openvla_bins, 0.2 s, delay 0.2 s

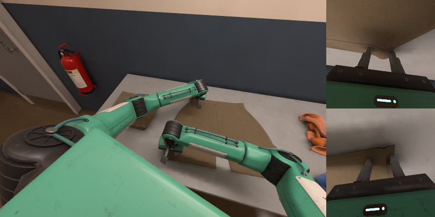R 38 230 637, 1 66 75, -98 -14 13, 45. L 228 -67 890, 10 23 97, -98 -16 13, 44. Base. Head 32 49. Camera 1445, 0 -66 -75

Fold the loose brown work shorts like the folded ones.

128 128 128 129 128 128 69 128 128 128 128 128 128 92 128 128 128 128 128
